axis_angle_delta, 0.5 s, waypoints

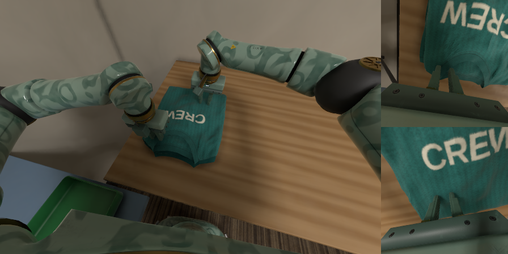R 595 12 73, 12 3 -99, 9 99 4, 24. L 398 157 78, 8 -4 -100, -9 -99 4, 19. Base. Head 9 54. Camera 189 11 448, 58 9 -81, 15 -99 0

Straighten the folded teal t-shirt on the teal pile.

right position: 0.0 0.0 -2.2; rotation: 0.31 -0.85 -0.42 0.1
left position: 0.1 0.0 -2.7; rotation: -0.22 0.97 0.04 0.3; gripper: 1.8
base: 0.0 0.0 0.0
